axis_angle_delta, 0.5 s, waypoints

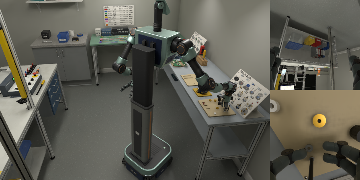R 400 -528 886, 0 1 -100, 86 52 1, 26, tips 0 -22 129, 12 21 131, -12 21 131. L -28 297 882, -76 10 -65, -14 -99 0, 126, tips 0 75 145, 12 -74 147, -12 -74 147. Base. Camera -1138 -911 1964, 60 59 -54, 69 -72 -1

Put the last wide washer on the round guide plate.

right position: -0.7 -1.3 -0.8; rotation: -0.39 0.25 -0.88 0.8; gripper: 2.5; thumb: 0.0 0.0 0.0; index: 0.0 0.0 0.0; middle: 0.0 0.0 0.0
left position: 0.0 0.0 0.0
base: 0.0 0.0 0.0
